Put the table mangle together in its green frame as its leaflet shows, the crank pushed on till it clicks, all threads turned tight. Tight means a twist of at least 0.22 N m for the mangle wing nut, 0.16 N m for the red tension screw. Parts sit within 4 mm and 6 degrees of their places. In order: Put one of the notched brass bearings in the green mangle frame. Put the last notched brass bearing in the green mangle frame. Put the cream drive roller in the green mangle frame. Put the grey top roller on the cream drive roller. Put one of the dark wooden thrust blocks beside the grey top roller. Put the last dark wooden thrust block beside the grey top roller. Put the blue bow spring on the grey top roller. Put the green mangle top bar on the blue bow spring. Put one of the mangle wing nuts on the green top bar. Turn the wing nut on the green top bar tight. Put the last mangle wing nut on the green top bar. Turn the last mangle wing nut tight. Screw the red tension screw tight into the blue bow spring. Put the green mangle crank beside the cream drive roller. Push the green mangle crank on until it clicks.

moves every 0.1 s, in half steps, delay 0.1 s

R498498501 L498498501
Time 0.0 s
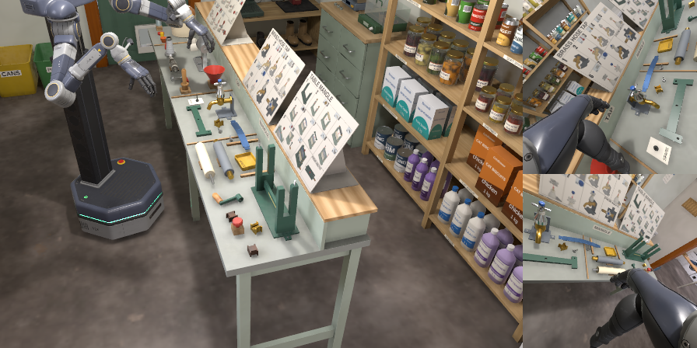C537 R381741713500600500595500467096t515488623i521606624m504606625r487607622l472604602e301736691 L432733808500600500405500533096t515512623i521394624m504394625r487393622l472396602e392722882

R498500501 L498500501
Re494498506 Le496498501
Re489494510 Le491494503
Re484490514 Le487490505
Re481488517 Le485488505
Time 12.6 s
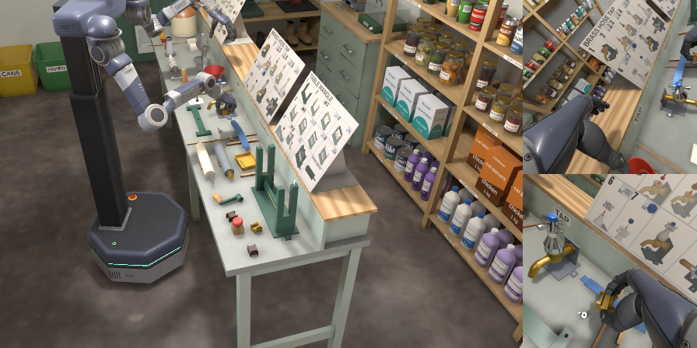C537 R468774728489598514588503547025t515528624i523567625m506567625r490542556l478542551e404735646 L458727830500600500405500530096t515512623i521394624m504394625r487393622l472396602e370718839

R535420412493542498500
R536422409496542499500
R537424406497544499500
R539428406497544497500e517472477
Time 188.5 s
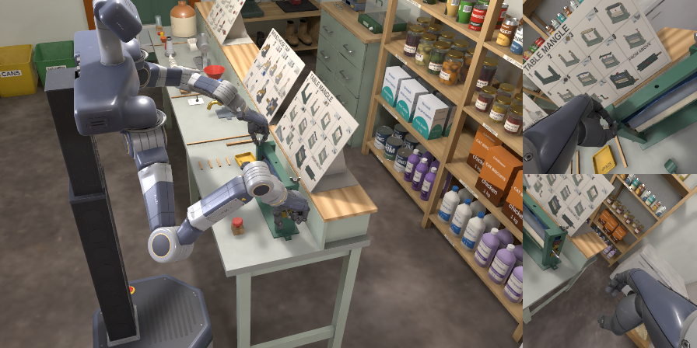C537 R529726495500600500584499554040t515520624i523574625m506575625r490540566l479539559e450724469 L505745625500600499405500469000t515458624i515431625m506455562r490457555l478458550e435710680

Lt500504500i500496500
Lt500515500i500494500m500501505r500502504l500502504
Lt500515500i500497500m500501506r500501503l500501503
Li500500501m500500506r500502507l501502506
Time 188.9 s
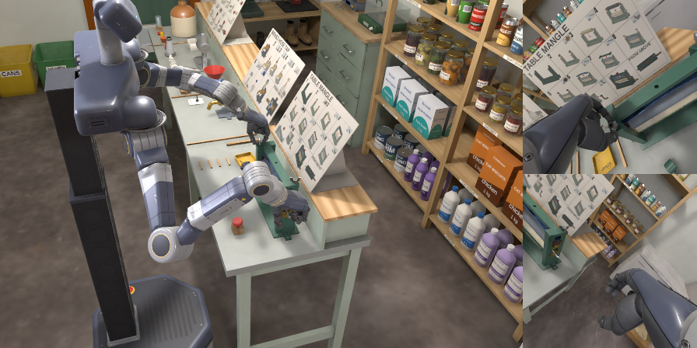C537 R529726495501600500584499554040t515520624i523574625m506575625r490540566l479539559e450724469 L505745625500600499405500469011t515467624i515426625m506456565r490458558l478459552e435710680

Li500504501m500500506r500501504l500501502
Lt500502500i500505500m500500506l501502503
Li500505500r500500502l501501503
hold
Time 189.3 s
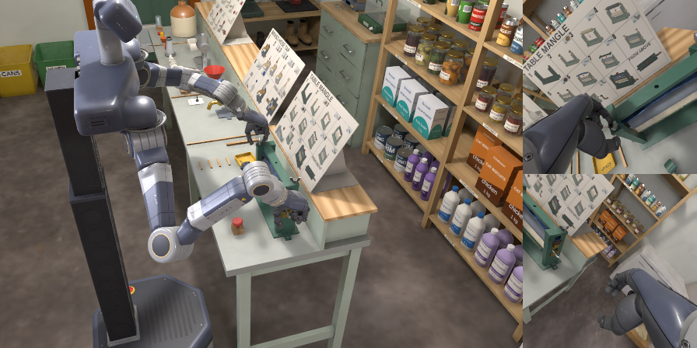C537 R528726495501600500584499554040t515520624i523574625m506575625r490540566l479539559e450724469 L505745625500600499405500469017t515475624i515429625m507457573r490460562l478461556e435710680

Lr500500502
Lr500500502l500500501
L496500501r500500502
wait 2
L495500504
hold
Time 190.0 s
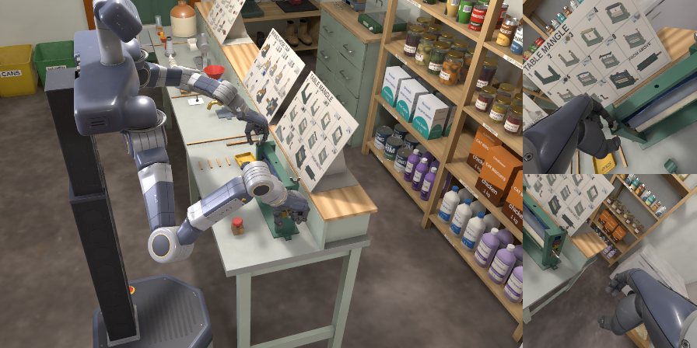C537 R529726495501600500584499554040t515520624i523574625m506575625r490540566l479539559e450724469 L505745625500600499405500469017t515475624i515430626m507456574r490460566l479461559e434710680

Li500502499
hold
hold
L498492501503500501500t500502500i500500499
L499486503t500504500i500498500
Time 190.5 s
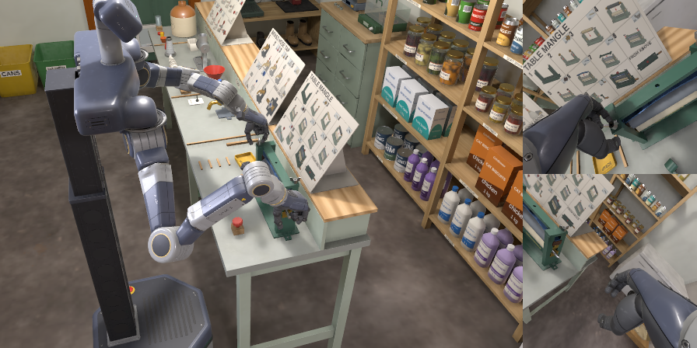C537 R529726495500600500584499554040t515520624i523574625m506575625r490540566l479539559e450724469 L505745625500600499405500469017t515475624i515431625m507456574r490460566l479461559e434710680

L498490501i500497500
L496496499t500504500i500495501
L496498489
L495498480500498500500t500504500i500496500e518494490
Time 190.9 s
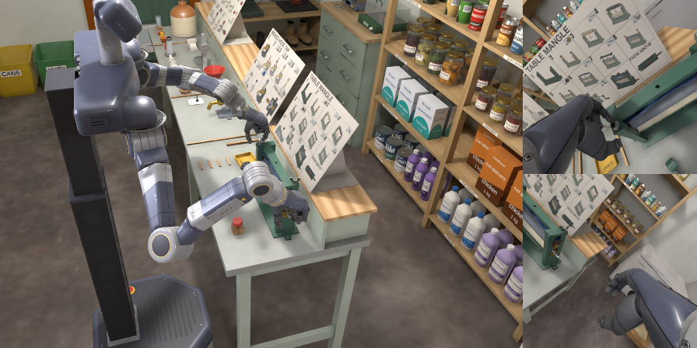C537 R528726495501600500584499554040t515520624i523574625m506575625r490540566l479539559e450724469 L505743625500600500405500469022t515479624i515428625m507456574r490460566l479461559e435709680

L490498476e519494489
L484500478500498500500t500503500i500497500
L477500483500498500500t500503500i500497500
L471500489500498500500t500504500i500496500
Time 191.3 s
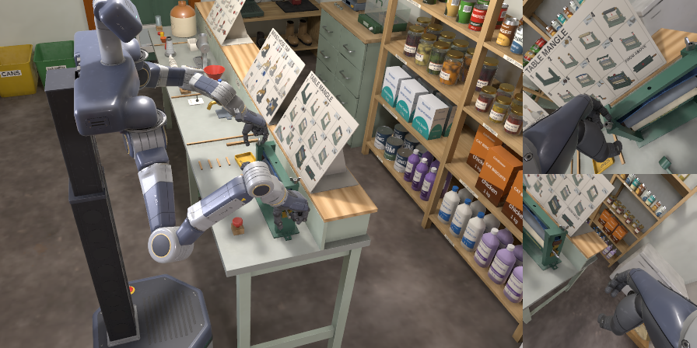C537 R529726495500600500584499554040t515520624i523574625m506575625r490540566l479539559e450724469 L503743620500600500405500468028t515483624i515424625m507456574r490460566l479461559e439709678

L468500494500498500500i500498500
L469500502500498500500
L472500510500498500500i500504500
L476500517500496500500i500506500
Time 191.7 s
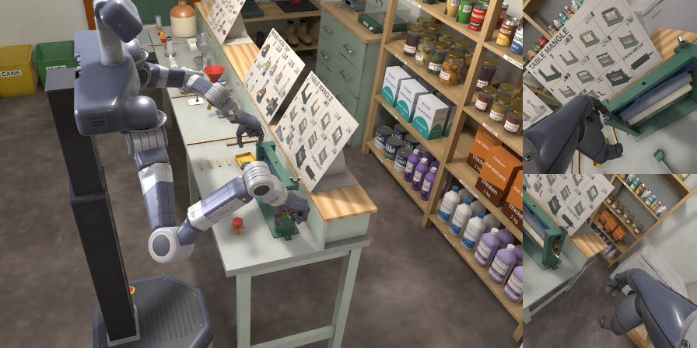C537 R529726495500600500584499554040t515520624i523574625m506575625r490540566l479539559e450724469 L498743619500600500406500467036t514486624i515415625m507456574r490460566l479461559e437711678

L485500524i500507500
L493500528i499505500e482494515
L502500529500496500500
L509500526
